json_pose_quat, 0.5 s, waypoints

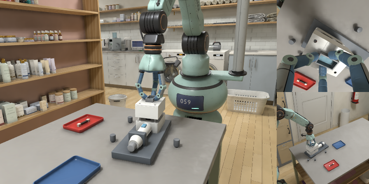R 460 -27 936, 4 -2 -100, 99 16 4, 25, tips 0 -18 144, 19 11 146, -19 11 146. Base. Camera 1120 284 1145, -84 -47 -26, -48 88 -3
{"arm": {"position": [0.460, -0.027, 0.936], "rotation": [0.021, 0.647, 0.762, 0.007], "gripper": 0.025, "thumb": [0.000, -0.018, 0.144], "index": [0.019, 0.011, 0.146], "middle": [-0.019, 0.011, 0.146]}, "base": [0.000, 0.000, 0.000]}

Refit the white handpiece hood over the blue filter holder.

{"arm": {"position": [0.460, -0.027, 0.927], "rotation": [0.015, 0.652, 0.758, 0.007], "gripper": 0.010, "thumb": [0.000, -0.001, 0.135], "index": [-0.010, -0.002, 0.128], "middle": [0.010, -0.003, 0.128]}}
